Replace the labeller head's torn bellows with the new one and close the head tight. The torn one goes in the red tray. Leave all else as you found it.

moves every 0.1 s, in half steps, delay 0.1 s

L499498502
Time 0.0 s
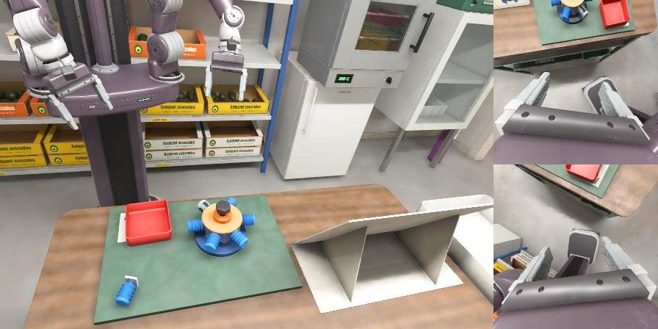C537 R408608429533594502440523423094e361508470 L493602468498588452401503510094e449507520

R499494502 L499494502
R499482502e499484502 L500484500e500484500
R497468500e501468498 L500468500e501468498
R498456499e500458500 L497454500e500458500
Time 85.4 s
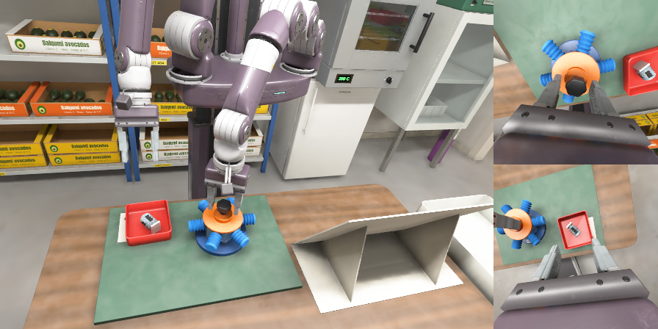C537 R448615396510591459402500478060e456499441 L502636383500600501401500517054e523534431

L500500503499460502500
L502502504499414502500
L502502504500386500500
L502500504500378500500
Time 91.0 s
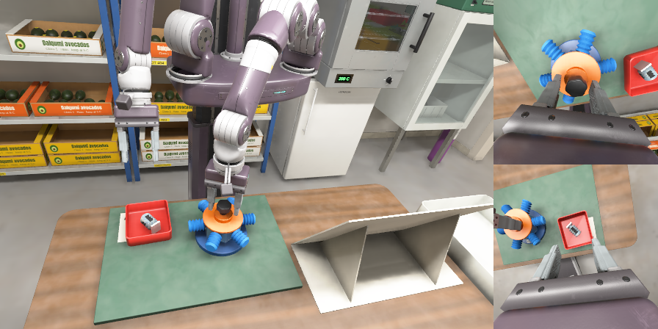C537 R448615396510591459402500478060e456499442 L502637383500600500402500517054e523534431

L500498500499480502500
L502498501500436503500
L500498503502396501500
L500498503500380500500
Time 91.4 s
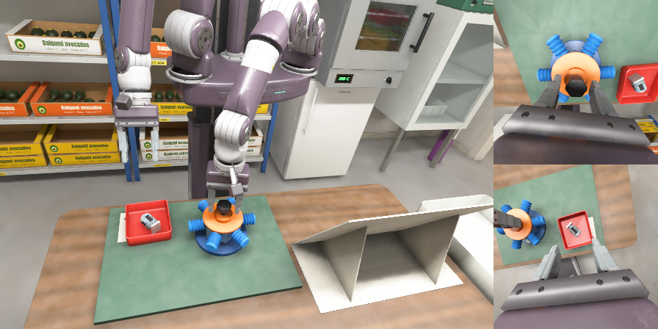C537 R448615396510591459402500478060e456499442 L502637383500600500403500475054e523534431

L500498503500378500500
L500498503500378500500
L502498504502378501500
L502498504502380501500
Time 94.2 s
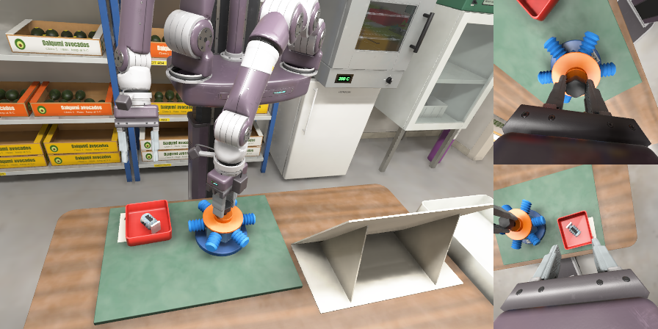C537 R448615396510591459402501478060e456499442 L502637383500600500572500569036e523535431

L501498506498622499500
L501498506500622500500
L502498504500624500500
L502498504501622498500
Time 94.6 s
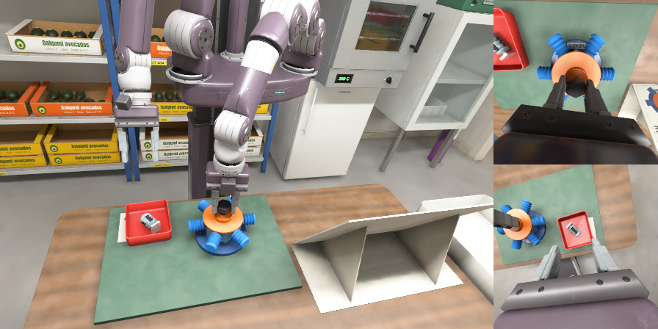C537 R448615396510591459402500478060e456499442 L502637383499600500599501486036e523535431

L504498505500622497500
L504498505498622499500
L504498505498622499500
L504498505498622499500
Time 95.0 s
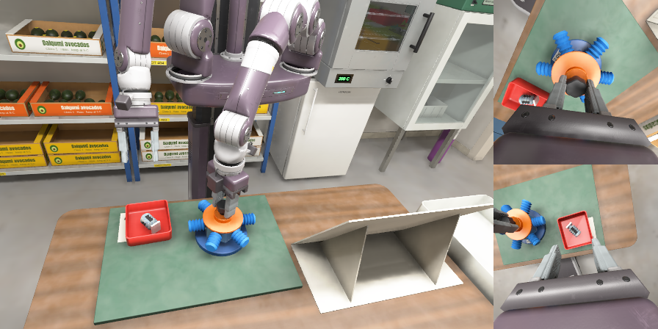C537 R448615396510591459402501478060e456499442 L501637383499600500551501414036e523535431

L504498505498622499500
L504498505497622498500
L502498504497622498500
L502498504498622499500
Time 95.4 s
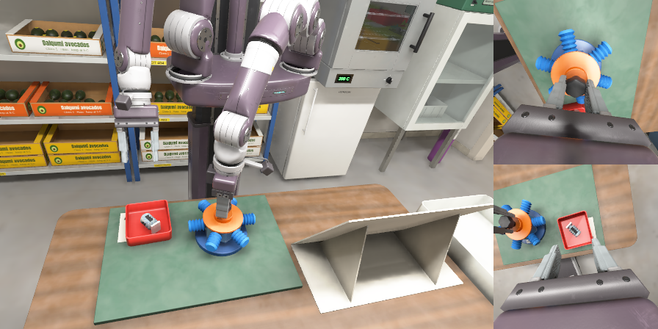C537 R448615396510591459402501478060e456499442 L501637383500600501464501407036e523535431

L502498504497622500500
L502498504497622500500
L503498502497622500500
L502498504499622502500
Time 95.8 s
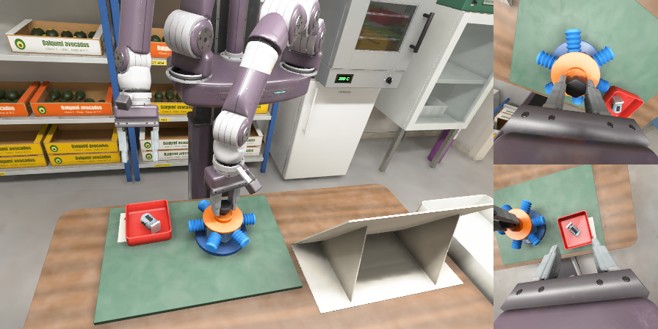C537 R448615396510591459402501478060e456499442 L502637383500600500405501470036e523536431

L502498504499602502500
L502498504499556502500
L502498504500518500500
hold
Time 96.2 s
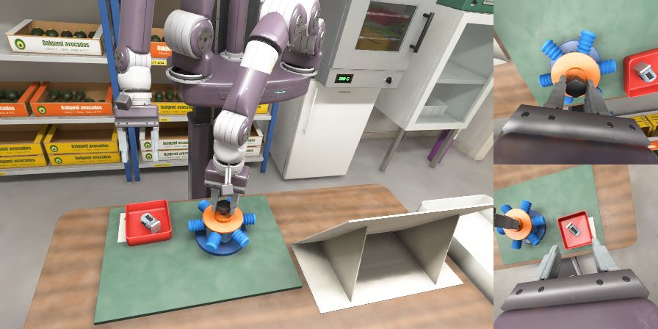C537 R448615396510591459402500478060e456499442 L502637383500600500401500517036e523535431

hold
L502498504500500500518
hold
hold
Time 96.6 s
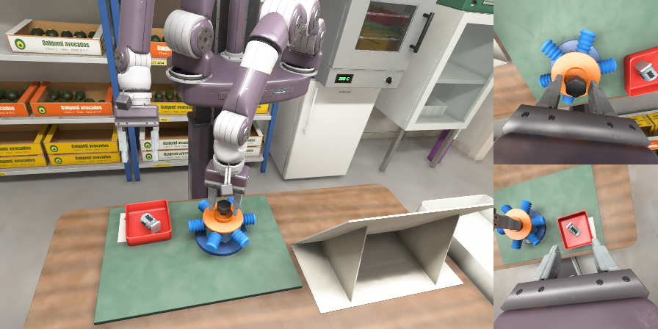C537 R448615396510591459402500478060e456499442 L502637383500600500402500518054e523535431

hold
L500498500500480500500
L502498501499434502500
L500498503499396502500
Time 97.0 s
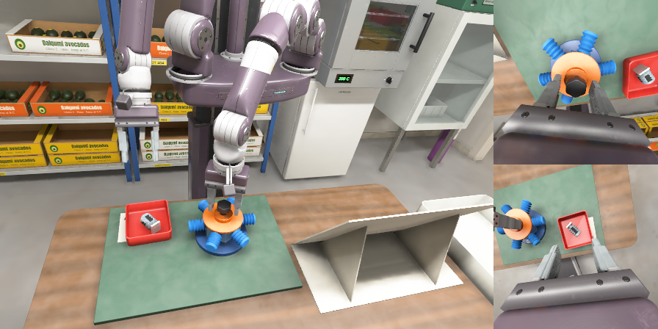C537 R448615396510591459402501478060e456499442 L502637383500600500400500496054e523535431

L500498503502382501500
L500498503502380501500
L502498501500378500500
L503498502500378500500
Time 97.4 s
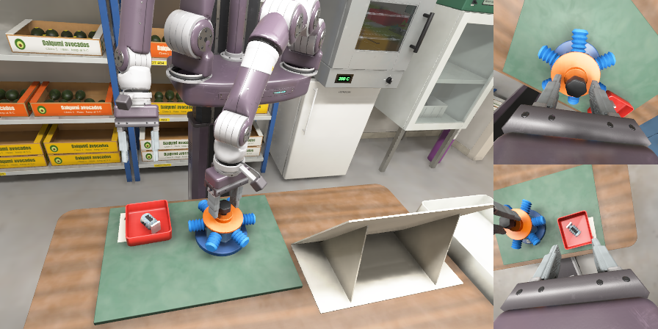C537 R448615396510591459402500478060e456499442 L502637383500600500439500421054e523536431

L500498503500378500500
L500498503500378500500
L500498503500378500500
L500498503500378503500
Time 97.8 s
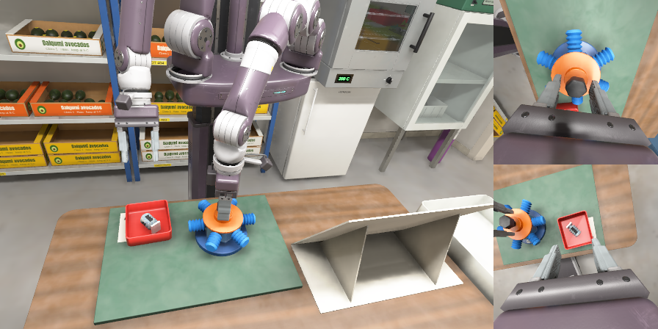C537 R448615396510591459402500478060e456499442 L502637383500600500525500403054e523536431

L502498501500378503500
L503498502500380500500
L500498503500378500500
L500498503500378500500
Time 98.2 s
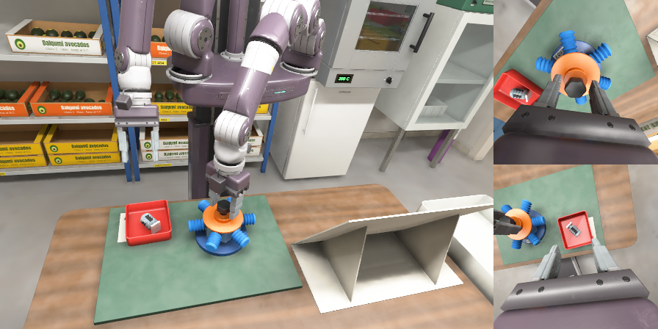C537 R448615396510591459402500478060e456499442 L502637383500600500591500459054e523536431

L502498501502378501500
L502498501500380503500
L500498503499380502500
L500498503500378500500
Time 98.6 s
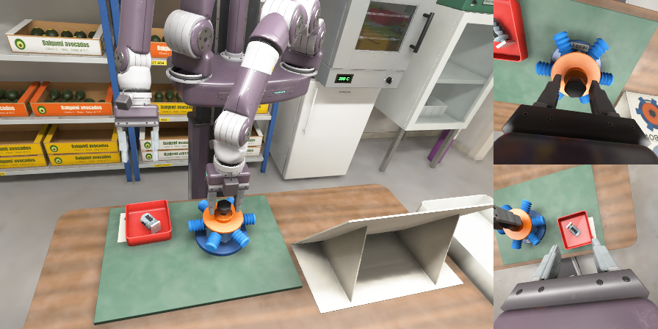C537 R448615396510591459402500478060e456499442 L502637383500600500589500545054e523536431

L500498503500378500500
L500498503500378500500
L500498503499378502500
L502498501499398502460
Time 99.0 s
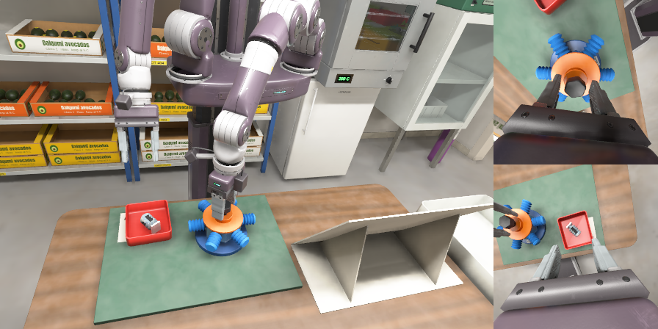C537 R448615396510591459402500478060e456499442 L502637383500600500520500598054e523536431

L503498502500442500460
L502498504500482500462
hold
L502498504500520500500
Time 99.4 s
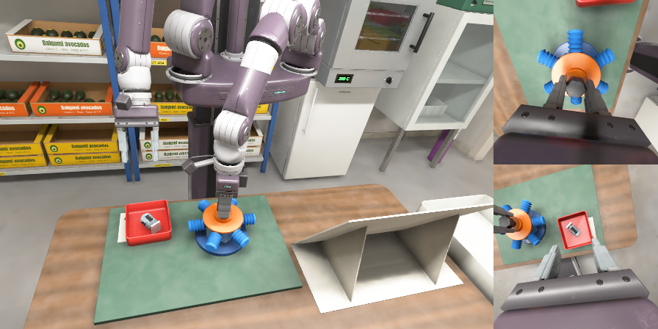C537 R448615396510591459402501478060e456499442 L502637383500600500494500600036e523536431

L502498504500566500500
L502498504500604500500
L502498504500620500500
L502498504500624500500
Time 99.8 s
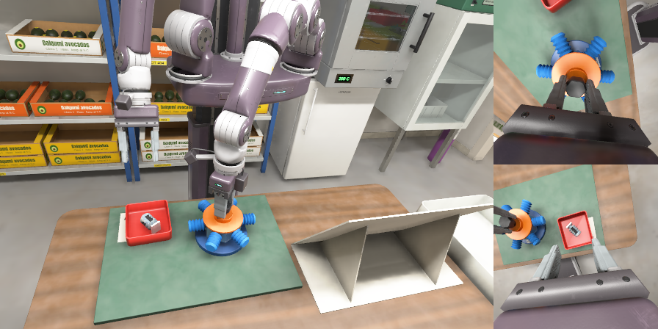C537 R448615396510591459402500478060e456499442 L502637383500600500555500583036e523536431

L502498504498622499500
L502498504498622499500
L502498504498622499500
L502498504498622499500
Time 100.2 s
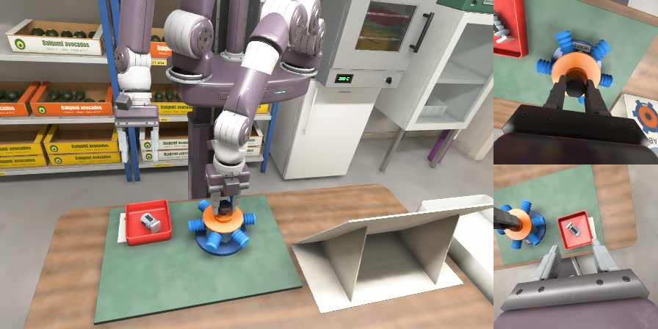C537 R448615396510591459402501478060e456499442 L502637383499600500600501508036e523536431

L502498504498622499500
L502498504500620497500
L502498504500622497500
L502498504500622497500
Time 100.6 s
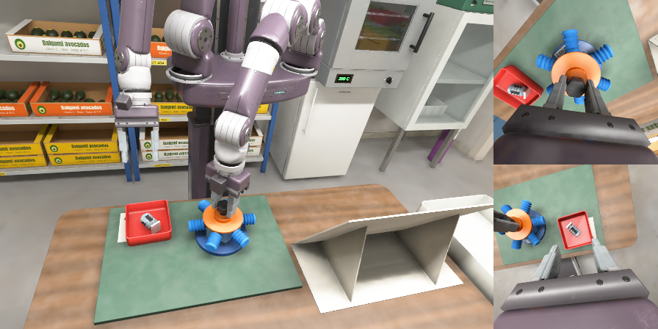C537 R448615396510591459402500478060e456499442 L502637383499600501569501427036e523536431

L502498504498622499500
L502498504497622498500
L502498504497622498500
L502498504497622498500
